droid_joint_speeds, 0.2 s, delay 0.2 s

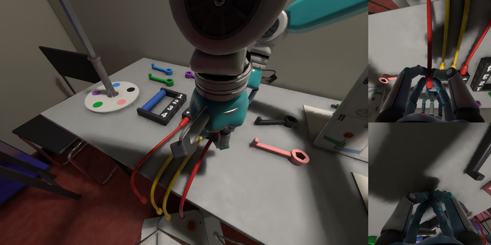R joints 69 48 -93 80 107 -59 -101, 452 -225 20, -20 25 -95, -70 64 31, 1, tips 0 -7 122, 8 0 123, 0 7 120, -8 0 122. L joints 95 7 -100 100 73 -58 31, 298 -95 90, 11 -17 -98, -3 98 -17, 15, tips 0 11 122, 13 0 122, 0 -17 122, -16 0 122. Torso joints 446. Base. Head -8 48. Camera 155 -11 296, 66 -9 -74, -14 -99 0

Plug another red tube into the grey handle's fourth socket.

[0.00, 0.00, 0.00, -0.01, 0.00, 0.00, 0.00, 1.00, 0.000, 0.000, 0.000, 0.000, 0.000, 0.000, 0.000, 0.000, 0.000, 0.000, 0.000, 0.000, -0.13, -0.13, -0.20, -0.21, -0.09, 0.17, -0.02, 1.00, 0.000, 0.033, 0.033, 0.043, 0.000, 0.054, 0.000, -0.040, 0.045, -0.044, 0.000, 0.050, 0.002, 0.000, 0.000, 0.00, 0.00, 0.00]
